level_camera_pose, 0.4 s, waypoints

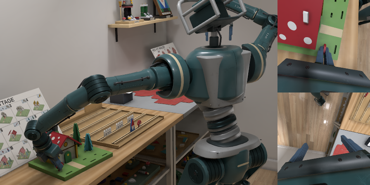R 415 252 1993, 0 100 1, -100 0 8, 110. L -346 667 1386, 29 88 37, 79 0 -61, 5. Base. Camera 1510, -1 26 97, 100 3 0
R604563748500600501400500508110 L413667597529588537579500439005 B500500500

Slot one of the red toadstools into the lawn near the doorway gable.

R603563748 L413667597529588537579500439015
